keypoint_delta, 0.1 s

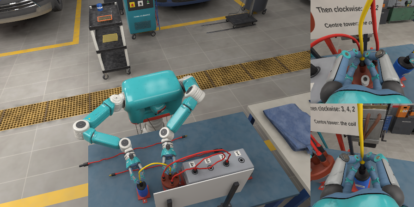R -146 1052 461, 41 17 -89, -70 69 -19, 10, tips 0 -9 119, 10 0 120, 0 15 122, -14 0 122. L 11 1040 496, 4 20 -98, -71 -68 -17, 11, tips 0 10 120, 9 0 120, 0 -15 122, -14 0 122. Base. Camera 1213, -5 72 69, 100 6 0

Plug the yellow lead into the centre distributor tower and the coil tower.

R500500500494507498508493502t500513489i479500480m500472476r528500476 L500500500509507502493492498t500492494i485500488m500521485r521500485
